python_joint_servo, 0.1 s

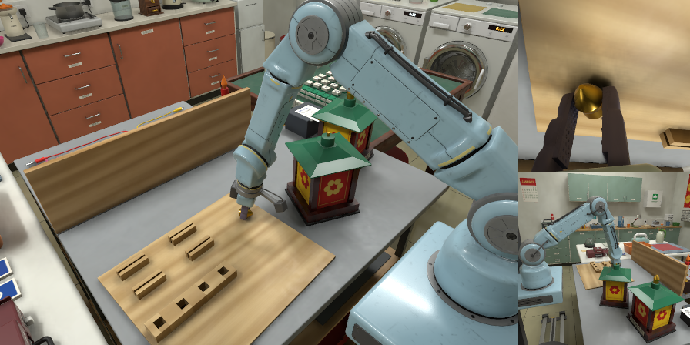R joints -11 53 4 108 0 11 -26, 563 130 26, 15 9 -98, -55 84 0, 23. Torso joints 584. Base. Camera 31 543 665, 60 -53 -60, -67 -74 -2
arm.servo_j([-0.185, 0.924, 0.064, 1.889, 0.004, 0.192, -0.460])
arm.gripper.move(0.023)
torso.move(0.584)
base.move(0.000, 0.000, 0.000)

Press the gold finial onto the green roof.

arm.servo_j([-0.183, 0.905, 0.066, 1.894, -0.001, 0.209, -0.464])
arm.gripper.move(0.000)
